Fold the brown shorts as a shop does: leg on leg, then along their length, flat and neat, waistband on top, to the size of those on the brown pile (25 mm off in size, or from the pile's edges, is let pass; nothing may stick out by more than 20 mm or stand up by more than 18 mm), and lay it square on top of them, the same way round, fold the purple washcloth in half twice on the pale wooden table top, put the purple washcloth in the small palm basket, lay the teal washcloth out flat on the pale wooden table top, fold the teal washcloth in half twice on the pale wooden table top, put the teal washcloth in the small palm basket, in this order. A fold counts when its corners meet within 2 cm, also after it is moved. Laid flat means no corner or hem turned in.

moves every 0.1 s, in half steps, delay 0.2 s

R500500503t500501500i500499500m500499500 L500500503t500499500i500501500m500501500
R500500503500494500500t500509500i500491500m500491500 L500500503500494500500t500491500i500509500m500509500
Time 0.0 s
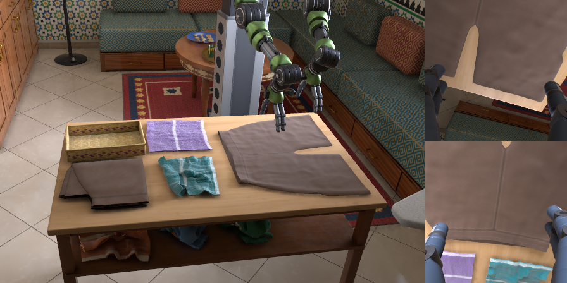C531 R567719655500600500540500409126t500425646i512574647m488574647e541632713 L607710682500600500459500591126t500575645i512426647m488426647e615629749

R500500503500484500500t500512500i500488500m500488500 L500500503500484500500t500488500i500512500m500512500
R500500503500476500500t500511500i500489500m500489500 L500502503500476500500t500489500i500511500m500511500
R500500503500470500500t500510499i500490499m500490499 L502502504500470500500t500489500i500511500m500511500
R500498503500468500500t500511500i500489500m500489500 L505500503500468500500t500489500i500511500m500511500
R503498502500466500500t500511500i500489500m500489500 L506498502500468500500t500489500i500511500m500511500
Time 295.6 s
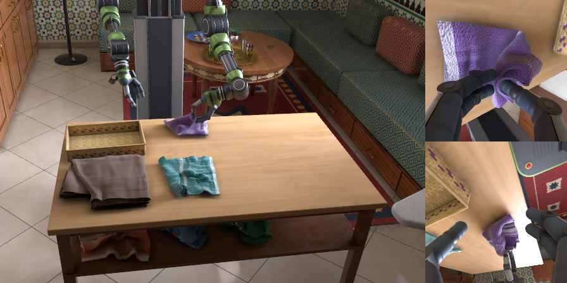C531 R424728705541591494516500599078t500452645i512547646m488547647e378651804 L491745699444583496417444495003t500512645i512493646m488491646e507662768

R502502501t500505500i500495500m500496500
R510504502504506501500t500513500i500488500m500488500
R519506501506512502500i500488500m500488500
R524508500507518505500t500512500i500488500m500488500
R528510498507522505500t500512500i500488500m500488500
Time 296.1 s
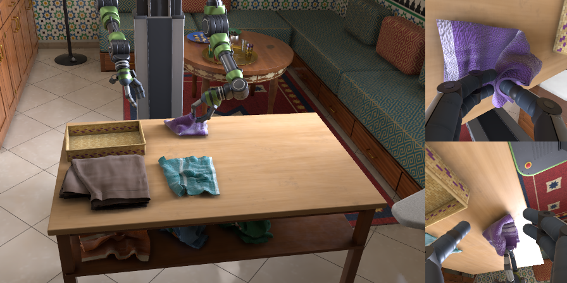C531 R425729706541591494517499599070t500457645i512543646m488543647e377651803 L491745700444583496417444495003t500512645i512493646m488491646e507662768

R531512497508524506500t500512500i500488500m500488500
R534512497510526507500t500502500i500499500m500499500
R536514498511526508500t500505499i500496499m500496499
R536514498510528507500t500501500i500499500m500499500
R537516499511530508500t500505499i500496499m500496499
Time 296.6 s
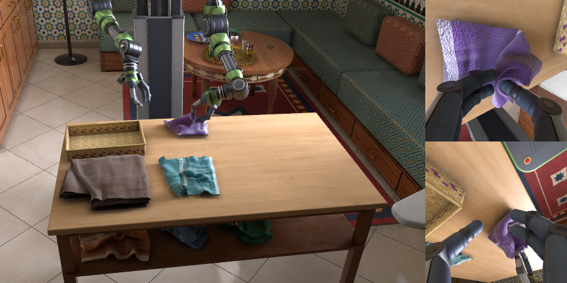C531 R431731705537593493533494594036t500474645i512527647m488527647e370654793 L491745700444583496417444495003t500512645i512493646m488491646e507662768

R537516499511530508500t500506498i500495499m500495499
R538518498513532509500t500499500i500501500m500500501
R536520498513532509500t500502500i500499500m500498500
R534522497514532508500t500498502i500499501m500499501
R531522497514532508500t500501500i500499500
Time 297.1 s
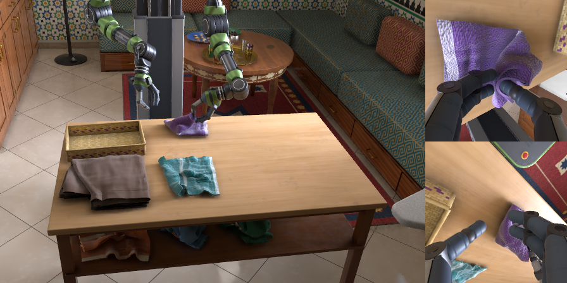C531 R439734704529595494554489583029t500478644i512524646m488524646e372658780 L491745700444583496417444495003t500512645i512493646m488491646e507662768

R531522497514530508500t500504499i500496500m500496499
R529522496513530509500t500499500i500499500m500499500
R527522497511530508500
R524524497511530508500
R524524497511528508500
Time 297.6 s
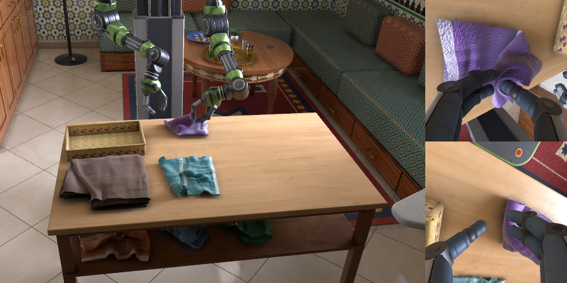C531 R447739703521598498575485564027t500478645i512522646m488522646e382662769 L491745700444583496417444495003t500512645i512493646m488491646e507662768

R521522498511526508500
R520522497510524507500
R517520497509522504500
R514520498509520504500
R511518498507518505500
